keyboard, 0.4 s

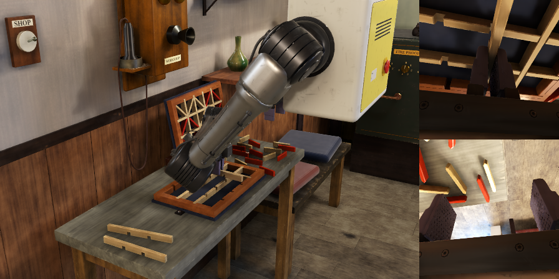R 253 535 1713, 0 100 0, 53 0 85, 94. L 18 610 1356, -3 100 2, 52 0 86, 8. Camera 668, 0 35 94, 100 1 0

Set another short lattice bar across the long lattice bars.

L> d1 f5 w1 x8
